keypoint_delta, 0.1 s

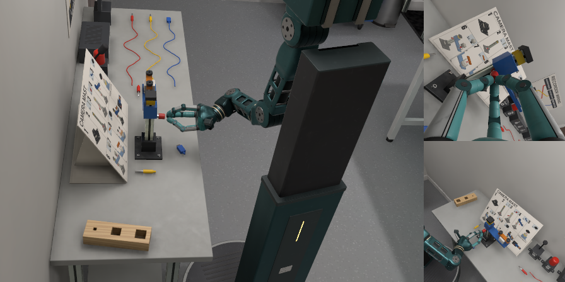R -5 1202 1409, -99 0 -11, -9 -50 86, 4, tips 0 -11 152, 9 5 153, -8 5 152. Base. Camera 1360, 8 68 73, 99 -12 0

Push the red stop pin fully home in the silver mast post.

R497501501500502495499498503t500500500i500500499m500500500 B500500500
